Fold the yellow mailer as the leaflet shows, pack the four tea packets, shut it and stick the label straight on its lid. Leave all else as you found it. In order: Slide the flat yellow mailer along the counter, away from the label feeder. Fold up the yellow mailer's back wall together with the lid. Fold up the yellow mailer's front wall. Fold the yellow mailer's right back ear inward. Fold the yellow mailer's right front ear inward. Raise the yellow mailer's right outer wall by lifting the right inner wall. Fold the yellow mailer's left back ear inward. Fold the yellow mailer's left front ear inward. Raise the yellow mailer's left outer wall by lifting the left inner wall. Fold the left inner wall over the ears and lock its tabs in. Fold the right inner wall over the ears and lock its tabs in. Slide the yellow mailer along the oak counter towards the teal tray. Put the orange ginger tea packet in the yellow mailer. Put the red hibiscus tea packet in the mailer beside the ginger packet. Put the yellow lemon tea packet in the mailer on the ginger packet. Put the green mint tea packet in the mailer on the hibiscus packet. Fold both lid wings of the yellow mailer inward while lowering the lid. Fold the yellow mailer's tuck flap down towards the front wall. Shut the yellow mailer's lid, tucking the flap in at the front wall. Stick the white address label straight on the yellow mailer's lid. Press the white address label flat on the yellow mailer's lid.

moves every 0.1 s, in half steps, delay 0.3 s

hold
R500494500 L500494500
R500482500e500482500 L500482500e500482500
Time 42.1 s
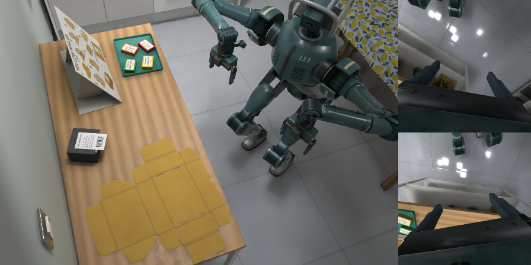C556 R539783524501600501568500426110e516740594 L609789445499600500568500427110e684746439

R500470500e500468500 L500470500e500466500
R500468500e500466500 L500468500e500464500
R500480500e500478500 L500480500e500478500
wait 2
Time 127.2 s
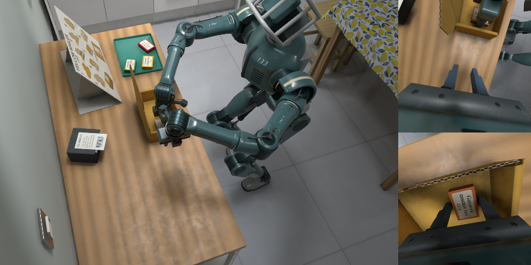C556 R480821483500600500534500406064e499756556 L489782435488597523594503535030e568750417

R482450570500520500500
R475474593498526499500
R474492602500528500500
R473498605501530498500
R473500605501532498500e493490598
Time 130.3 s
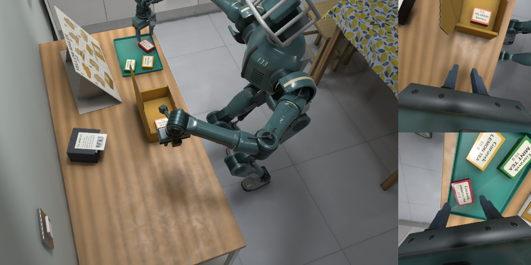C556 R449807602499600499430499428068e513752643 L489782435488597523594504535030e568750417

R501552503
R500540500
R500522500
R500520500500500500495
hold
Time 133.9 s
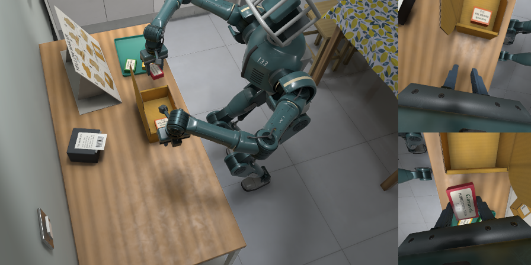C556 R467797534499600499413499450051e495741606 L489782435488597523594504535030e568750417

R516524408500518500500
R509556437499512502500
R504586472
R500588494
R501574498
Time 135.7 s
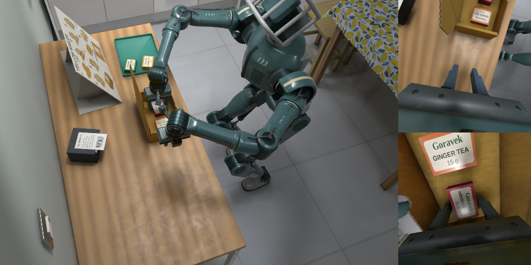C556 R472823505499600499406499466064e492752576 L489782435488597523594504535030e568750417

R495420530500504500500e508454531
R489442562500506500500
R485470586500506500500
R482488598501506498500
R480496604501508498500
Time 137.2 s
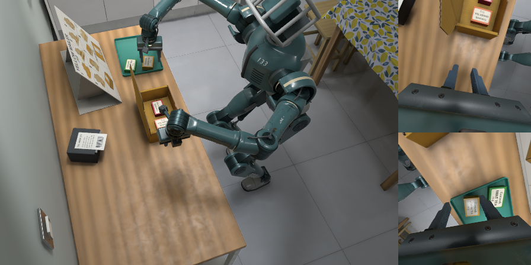C556 R459804561500600499401499489068e501745624 L489782435488596523594504535030e568750417

R497502507
hold
hold
R498520499500498500500
R496542500e495508496
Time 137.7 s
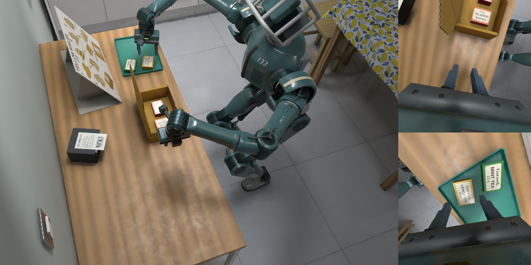C556 R455807573499600499400499498068e504747631 L489782435488597523594504535030e568750417

R494554500500498500500
R496556499500498500500
R498552499
R498542499
R500522500
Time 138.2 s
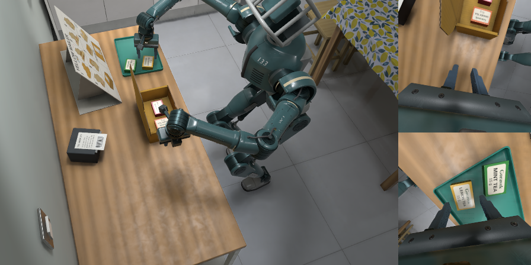C556 R454814573499600500400499497068e503749630 L489782435488597523594504535030e568750417

R500506500
hold
R500500500500500500495
hold
hold
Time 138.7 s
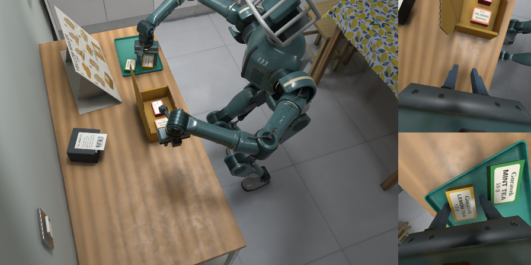C556 R454823573499600500400499496068e502752629 L489782435488597523594504535030e568750417

R500500500500500500495
hold
R500500500500500500495
hold
R500500500500500500495
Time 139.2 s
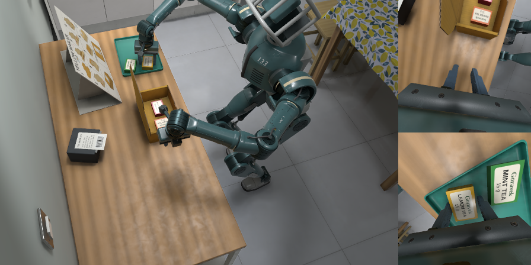C556 R454823573499600499400499496058e502752629 L489782435488597523594504535030e568750417

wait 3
R500500500500500500495
hold
hold
R500476500
R502450494500498500500
R511438472500494500500
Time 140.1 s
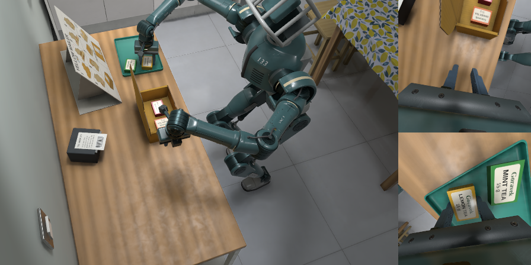C556 R454823573499600499400499496051e502752629 L489782435488597523594504535030e568750417

R520436448500490500500
R526444426500486500500e487464461
R531452413500484500500e482470451
R533456408500484500500e481474444
R533458408500484500500e483474438
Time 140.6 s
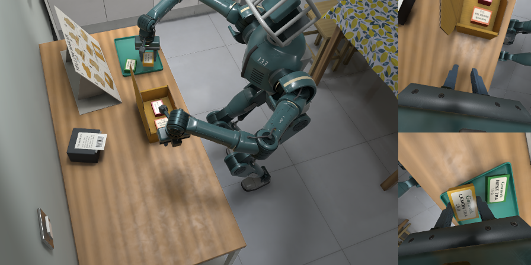C556 R456809565499600499400499491051e502748627 L489782435488597523594503535030e568750417

R532464405500486500500e485474432
R530472402500488500500
R529486400498490499500
R528498397498492499500
R526504398
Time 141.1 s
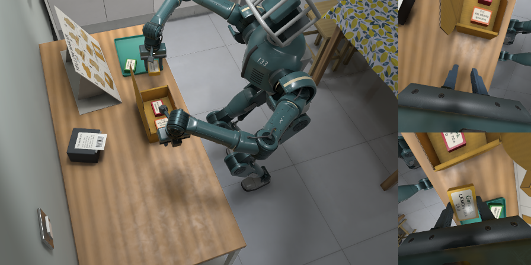C556 R465798540499600500403499476051e497740611 L489782435488597523594503535030e568750417

R526504397500496500500
R526504398500496500500
R526504397499494502500
R526504397e518504402
R525510400500496500500e526508403
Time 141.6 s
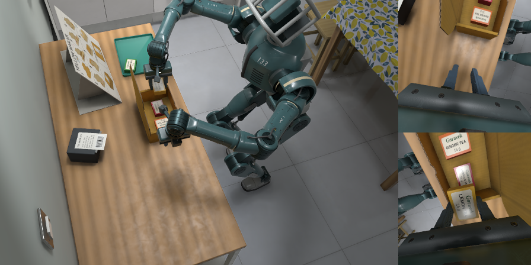C556 R473798511500600500404500470051e494739587 L489782435488597523594504535030e568750417

R521530416498496499500
R517554434
R506568466499498502500
R500570487
R498554499
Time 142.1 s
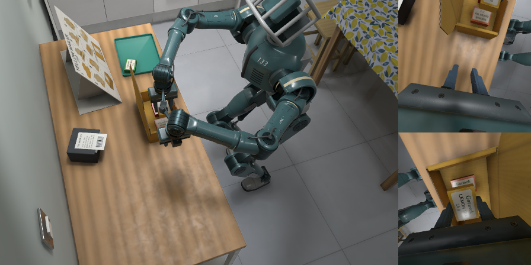C556 R479801487500600500406500467051e499742560 L489782435488597523594504535030e568750417

R499534502500500500513
R499518502
hold
hold
hold
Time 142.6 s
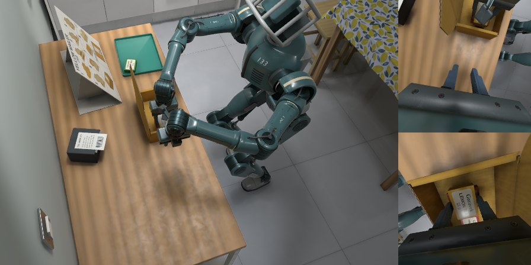C556 R480817483499600500406499466060e499751555 L489782435488597523594504535030e568750417

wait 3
R500476500
R499448502500500500521
R498424510500498500500
R495418524500494500500
R488444555500482500500
R478478586500472500500
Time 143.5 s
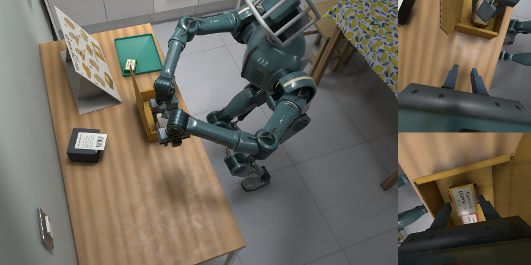C556 R480812483499600500406499466067e500748556 L489782435488597523594503535030e568750417

R473494601501470498500
R474498603501468498500
R474500602500468500500e489494598
R474498603502468501500
R474498602502470501500
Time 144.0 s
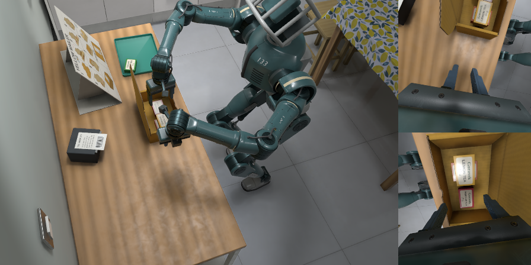C556 R476799500499600499414499449085e495741574 L489782435488597523594503535030e568750417

R473500601502470501500
R466502601503466499500
R458504593503464499500
R441510582501462498500
R427516573500458500500
